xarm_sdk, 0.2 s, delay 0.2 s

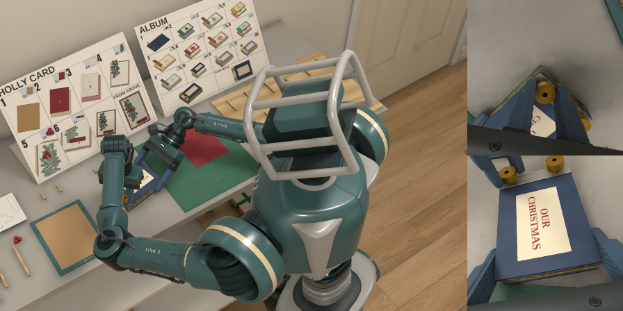R 565 -18 837, 7 80 -59, 100 -8 0, 95. L 543 87 867, 0 0 -100, 89 46 0, 22. Base. Camera -358 760 2287, 40 -52 -75, -78 -62 1
right.set_servo_cartesian([565.1, -18.4, 836.6, 179.8, -53.7, 85.5])
right.set_gripper_position(732)
left.set_servo_cartesian([543.4, 87.0, 867.4, -179.9, -0.2, 117.1])
left.set_gripper_position(166)
base.move(0.0, 0.0, 0.0)

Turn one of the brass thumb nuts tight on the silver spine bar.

right.set_servo_cartesian([565.2, -18.7, 836.8, 179.7, -53.6, 85.6])
right.set_gripper_position(653)
left.set_servo_cartesian([543.4, 87.1, 868.4, -180.0, -0.2, 76.4])
left.set_gripper_position(74)
base.move(0.0, -0.1, 0.0)
